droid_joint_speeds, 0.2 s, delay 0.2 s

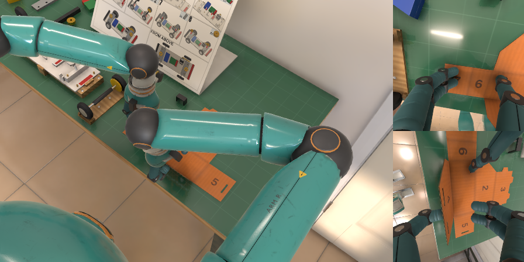R joints 112 46 -82 126 72 -91 120, 422 -50 60, 33 -8 -94, 92 -22 34, 40, tips 0 -29 130, 12 28 131, -12 28 131. L joints 109 47 -84 96 -90 82 -26, 505 80 18, 0 6 -100, -15 -99 -6, 68, tips 0 77 144, 12 -8 147, -12 -8 146. Torso joints 400. Base. Camera 13 -244 869, 52 18 -84, 40 -92 5

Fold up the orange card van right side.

[-0.05, 0.06, 0.00, -0.23, -0.04, 0.09, -0.28, 0.68, 0.000, 0.000, 0.000, 0.000, 0.000, 0.000, 0.000, 0.000, 0.000, 0.00, 0.00, 0.00, 0.00, 0.00, 0.00, 0.00, 0.48, 0.000, 0.000, 0.000, 0.000, 0.000, 0.000, 0.000, 0.000, 0.000, 0.000, 0.000, 0.000, 0.00]
